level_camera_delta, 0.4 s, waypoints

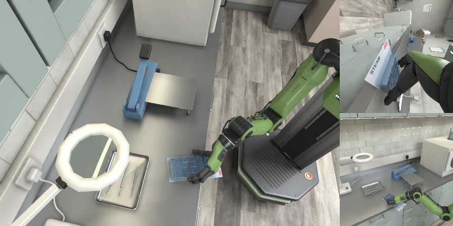R 113 837 294, -78 62 5, -10 -4 -99, 96, tips 15 -12 123, 21 105 124, 4 106 125, -13 107 122. Camera 854, 2 85 53, 100 -2 0

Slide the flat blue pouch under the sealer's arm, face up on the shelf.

R486501503498503501500t500500500i500500500
